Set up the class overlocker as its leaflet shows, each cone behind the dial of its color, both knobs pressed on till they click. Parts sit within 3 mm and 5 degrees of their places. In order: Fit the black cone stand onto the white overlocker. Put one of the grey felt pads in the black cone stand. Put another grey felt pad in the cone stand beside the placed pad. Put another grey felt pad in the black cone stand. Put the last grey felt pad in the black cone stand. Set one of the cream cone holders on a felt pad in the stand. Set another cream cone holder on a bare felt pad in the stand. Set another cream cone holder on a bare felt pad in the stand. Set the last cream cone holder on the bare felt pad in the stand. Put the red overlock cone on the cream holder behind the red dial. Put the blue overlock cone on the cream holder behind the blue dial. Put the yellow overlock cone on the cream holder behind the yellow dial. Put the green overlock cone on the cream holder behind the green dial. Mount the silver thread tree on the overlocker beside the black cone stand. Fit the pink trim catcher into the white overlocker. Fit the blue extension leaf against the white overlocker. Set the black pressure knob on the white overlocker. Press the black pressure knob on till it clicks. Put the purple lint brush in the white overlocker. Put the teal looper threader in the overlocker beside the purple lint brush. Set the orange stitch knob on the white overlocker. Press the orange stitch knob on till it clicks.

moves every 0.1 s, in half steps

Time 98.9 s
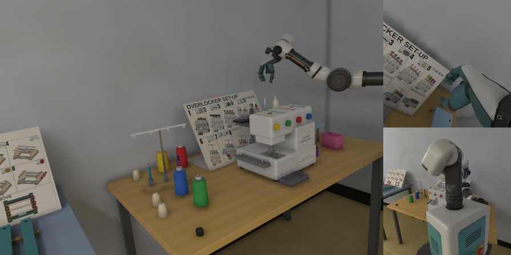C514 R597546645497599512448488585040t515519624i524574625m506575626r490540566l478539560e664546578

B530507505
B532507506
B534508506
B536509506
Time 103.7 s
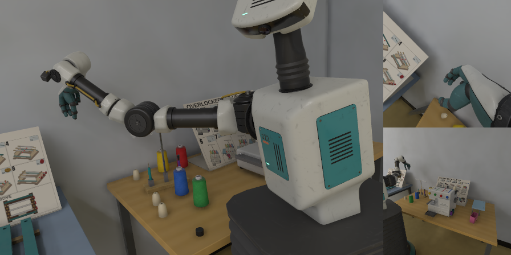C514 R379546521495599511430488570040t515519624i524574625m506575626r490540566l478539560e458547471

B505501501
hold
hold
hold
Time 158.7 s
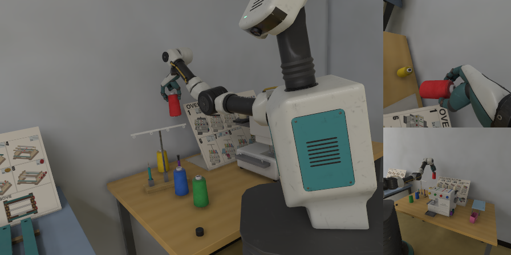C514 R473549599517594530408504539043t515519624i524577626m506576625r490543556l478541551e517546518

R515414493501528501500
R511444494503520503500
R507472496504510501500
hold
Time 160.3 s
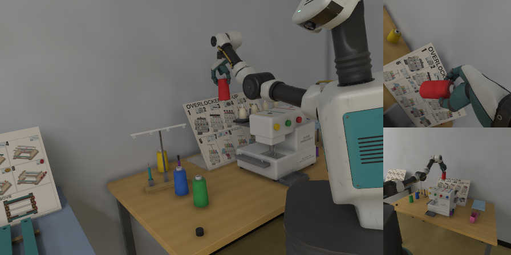C514 R542539606524594525424502565043t515519624i524577626m506576625r490543556l478541551e559536517

B453499457
B465499468
B480499481
hold
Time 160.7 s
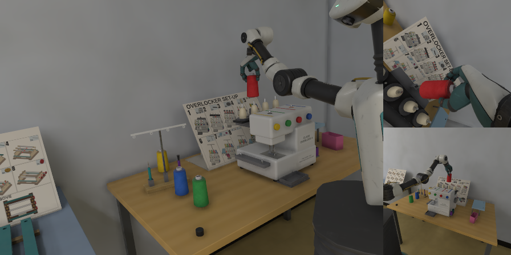C514 R572539605526594523429502571043t515519624i524577626m506576625r490543556l478541551e585536514

hold
Rt501520496i499489498m500492499
hold
hold
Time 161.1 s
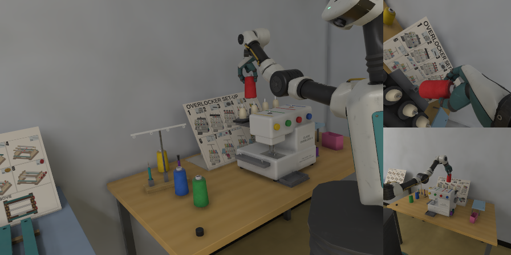C514 R569539606526594523429503571043t515519624i524577625m506576625r490543556l478541551e585536514

hold
hold
hold
hold
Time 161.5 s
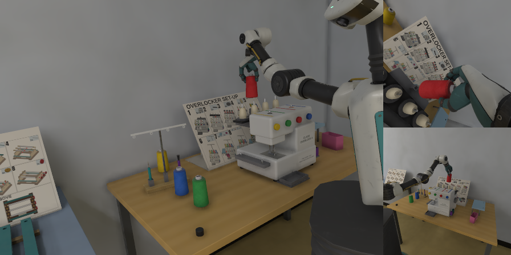C514 R570539605526594523429503571043t515519624i524577625m506576625r490543556l478541551e585536514

hold
hold
R510486487501504499500
R519476477504510496500
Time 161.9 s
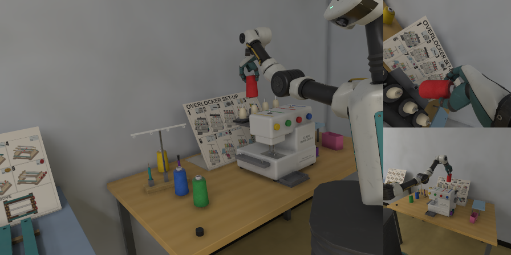C514 R570538605527593523431503572043t515519624i524577625m506576625r490543556l478541551e585536514

R539468462507518496500
R554468455508522494500
R560482457508522494500
R552500466508520494500
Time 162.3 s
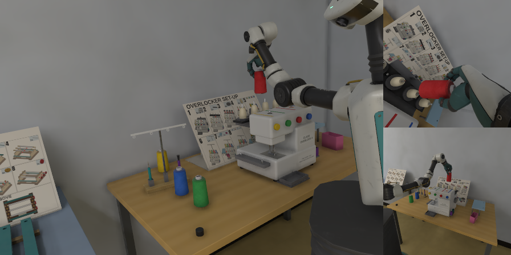C514 R580534597534591524441501581043t515519624i524577625m506577625r490543556l478541551e588545516

R532512478
R514514488501506499500
hold
hold
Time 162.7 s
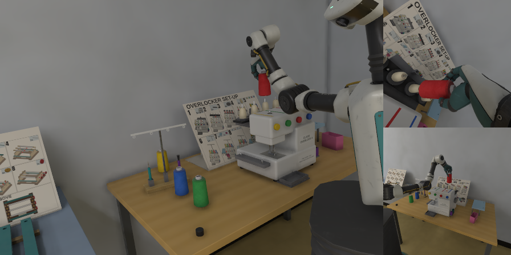C514 R583537596536590524444500583043t515519624i524577625m506577625r490543556l478541551e592552517

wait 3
R500496497
R500498497
R501504496501500501500
R501512496
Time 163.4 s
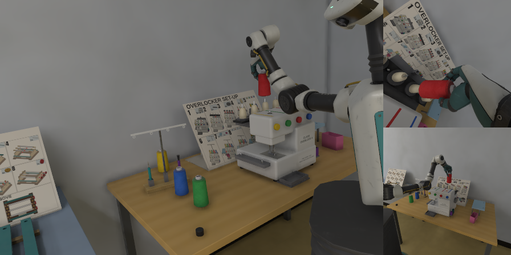C514 R583537596536590524444500583043t515519624i524577625m506577625r490543556l478541551e592553517

R501518496
R503524497
R503538497
R501554496
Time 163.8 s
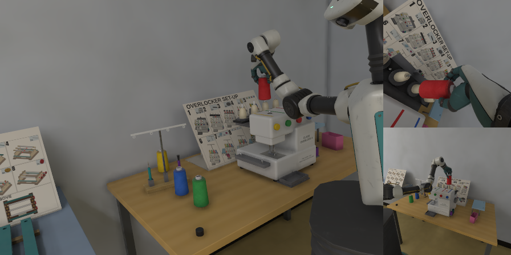C514 R583543596536590524444499583043t515519624i524577625m506577625r490543556l478541551e597558518

R501564496
R501560496
R501542496
R501522496t501515498i499492499m500493499
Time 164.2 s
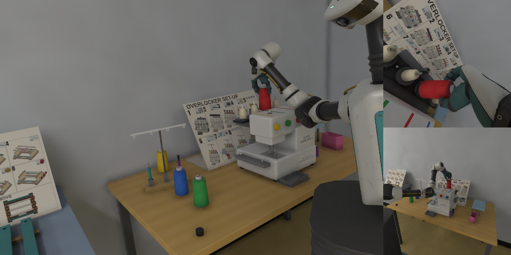C514 R583555596536590524445500583043t515519624i524577625m506577625r490543556l478541551e609567518

R501506496t500505500i500497500m500498500
Rt500499500i500501500m500501500
Rt500497500i500503500m500503500
Rt500496500i500505500m500505500
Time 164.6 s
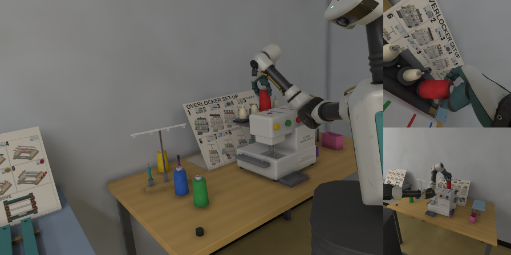C514 R583556596535590524444499583047t515516624i524579626m506578626r490543556l478541551e610568518

Rt500490500i500510500m500510500r500498504l500500503
Ri500506500m500507500l500499503
Rt500494500r500498507l501498506
Rr500500504
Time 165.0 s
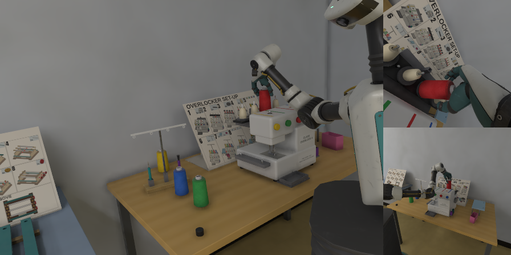C514 R583556596535590524444499583064t515507625i524586626m506586626r490541560l478540554e610568518

Rr500500503l500500503
Rr500500502l500500502
Rr500500502l500500502
Rr500500502
Rr500500502
hold
Rr500499501
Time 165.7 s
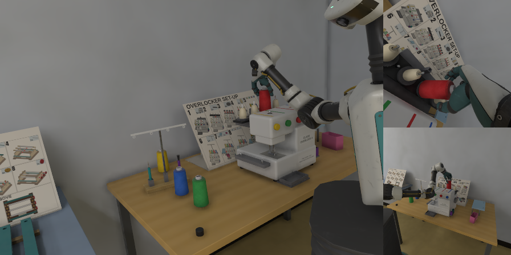C514 R583556596535590524444499583064t515507625i524586626m506586626r490540566l478540559e610568518

hold
hold
R501496499
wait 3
R501474496
R500454497t500499500i500501500m500501500
R494442494500500503500
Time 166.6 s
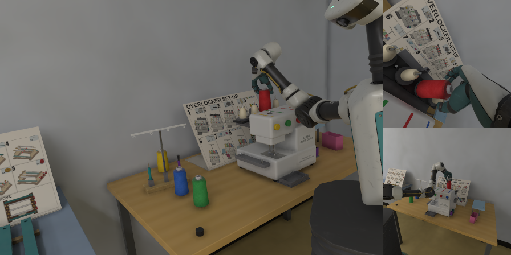C514 R583553596535590524444499583064t515507625i524586626m506586626r490540566l478540559e606565518

R484446490500500506500
R458464477499500510500
R430488464497498511500
R405506451496498513500
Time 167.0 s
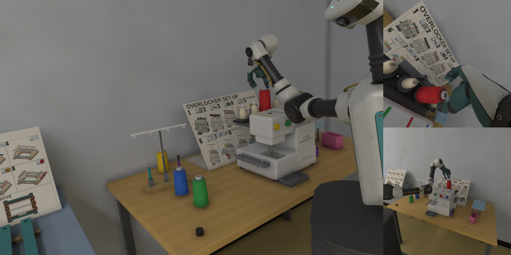C514 R575546593530593523444497583066t515506625i524587626m506587626r490540566l478540559e596562517

R397514446496498513500
R395520442495500511500
R398526442493500510500
R401530442493500510500
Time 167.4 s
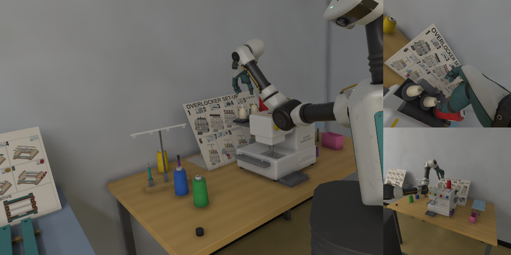C514 R554551582523595520444496583066t515506625i524587626m506587626r490540566l478540559e583566511

R402534440495498509500
R405536437495498509500
R405538437495498509500
R408542437495500509500
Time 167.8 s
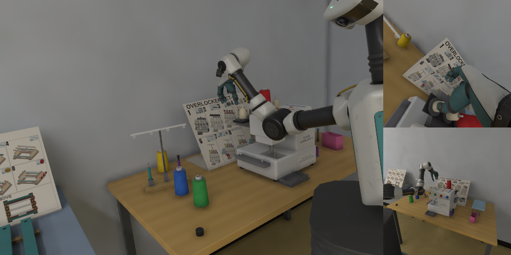C514 R535558571517597517443495582066t515506625i524587626m506587626r490540566l478540559e572572503

R408544437495500509500
R411548437495500509500
R414548437496500507500
R415552436494498506500
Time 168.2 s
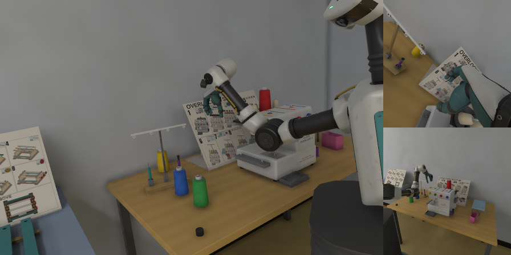C514 R517569559511598513444495583066t515506625i524587626m506587626r490540566l478540559e563578492

R415552436494498506500
R416556434493500507500
R419556434495500509500
R419558434495500509500
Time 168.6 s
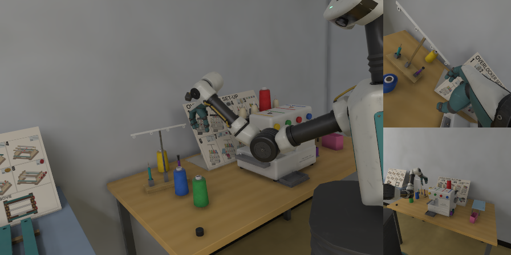C514 R500580546507599509444496582066t515506625i524587626m506587626r490540566l478540559e555583481

R422562434494500506500
R422562434494500506500
R425564434494498506500
R435560441493498507500
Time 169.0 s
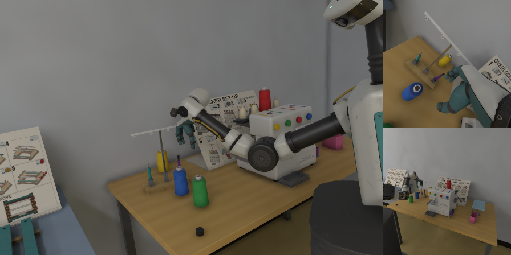C514 R484593534503600505443497582066t515506625i524587626m506587626r490540566l478540559e551586470

R446552449492500506500
R465534464
R481516479496500502500
R493504490
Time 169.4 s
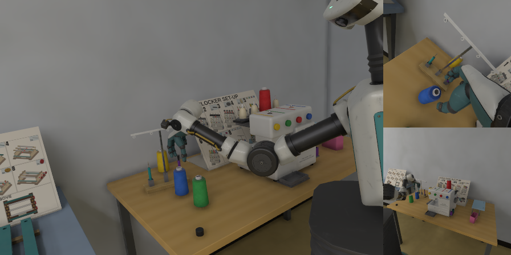C514 R476601526501600501443500582066t515506625i524587626m506587626r490540566l478540559e549587465

R498498496499500501500
hold
hold
R500514497500504500500
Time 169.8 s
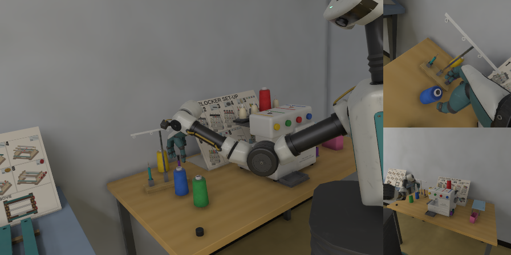C514 R475601526500600500443500582066t515506625i524587626m506587626r490540566l478540559e549587464

R500532497500510500500
R500552497499516501500
R500556497500518503500t500504500i500496500m500495500
R500558497
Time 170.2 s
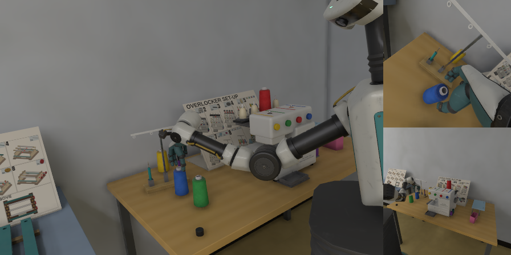C514 R475612526499600500452500588062t515508625i524585626m506585626r490540566l478540559e550590463

R501552496500504500500t500504500i500496500m500495500
R503538497t500504500i500496500m500497500
R501522499t500504500i500498500m500497500
Rt500502500i500498500m500499500
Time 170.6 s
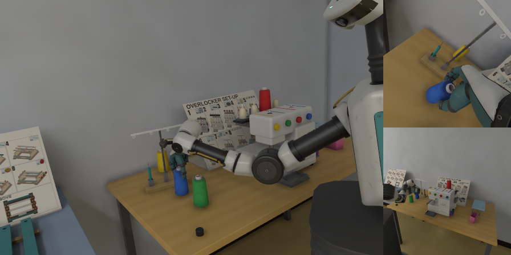C514 R475619526500600500453500588053t515513625i524581626m506580626r490540566l478540559e552593462

Rt500505500i500497500m500497499
Rt500500499i500499500m500500499
Rt500509500i500495500m500495500
Rt500504500i500495500
Rt500504500
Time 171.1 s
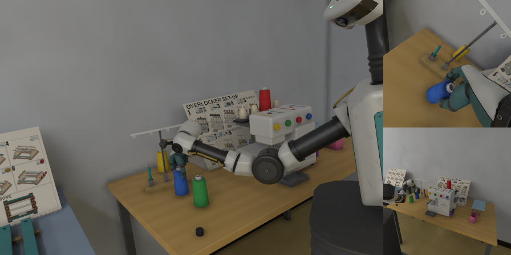C514 R475619526500600500453500588046t515516625i524577626m506577626r490540566l478540559e552593462

Ri500498500m500499500
Rt501512498i499496499m500496498r500500498l501500499
Rt502520496i499492498m500492497r500500497l501500497
Rt502522496i499491498m500491497
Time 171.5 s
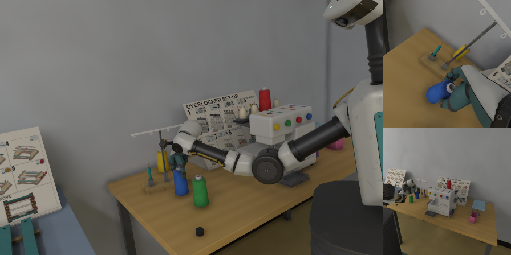C514 R475619526500600500453500588044t515518624i524576625m506577625r490540564l479540557e552593462

Ri499489499m500490498r500500497
Ri499490499r500500497l500500498
Rt501520496l500500498
Rr500500497l500500498
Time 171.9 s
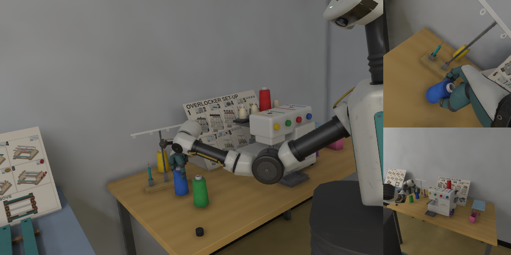C514 R475619526500600500453500588043t515518624i524576626m506577625r490540561l479540555e552593462

R501494496r500500497l500501498
R501476496503500500500
R503454500m500489497r500501498l500501498
R510422507507498501500
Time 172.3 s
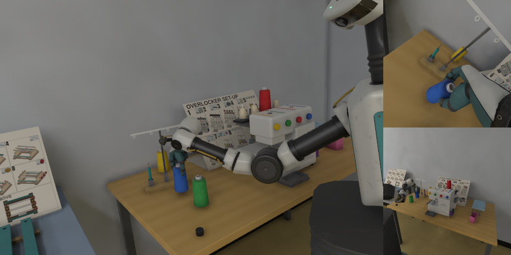C514 R475614526500600501452499588043t515518624i524576626m506577625r490540558l479541553e551592462

R519402515511496500500
R530390526511494500500r499501499l500501499
R538390536510496498500
R548396543508498500500
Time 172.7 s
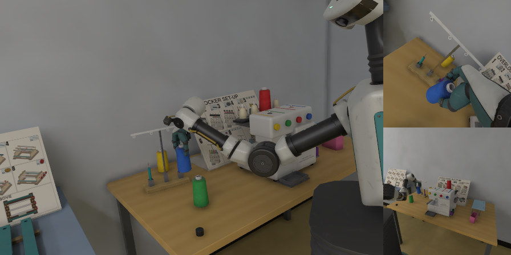C514 R481594532500600508450493586043t515518624i524576626m506577625r490541557l478542552e550588466

R552398544508500500500i498489498r500501499l500500499
R556402545506500500500
R559404548506500500500
R563408549504502501500
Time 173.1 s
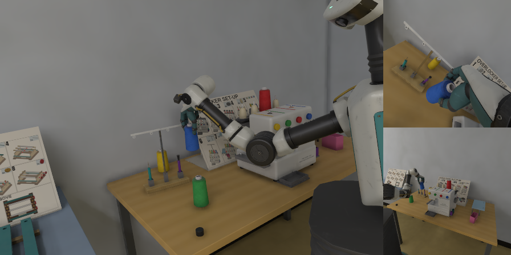C514 R492576542500599512450489586043t515518624i524576626m506577625r490542556l478542551e551582475

R565412551
R569412552503504500500
R571416551
R575418552503504500500
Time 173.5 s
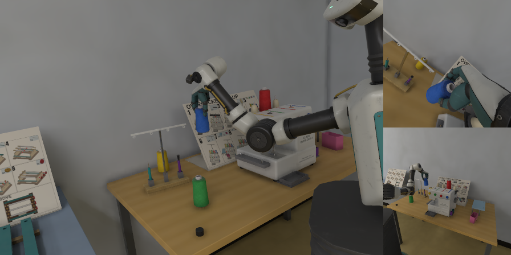C514 R506560553500599514452488587043t515518624i524576626m506577625r490542556l478542551e554575485

R576420553504504501500
R579424553504504501500
R581426555503506500500
R582428553501506501500
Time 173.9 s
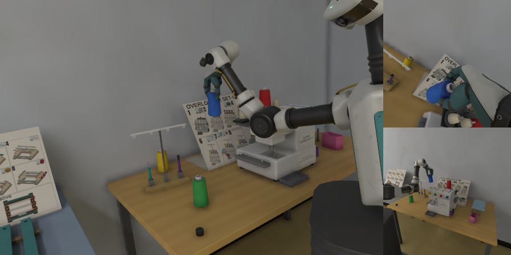C514 R521546564500599515455486588043t515518624i524576626m506577625r490542556l478542551e560566496

R585430553500506500500
R586434552500506500500
R588438553501508501500
R590442553501510501500
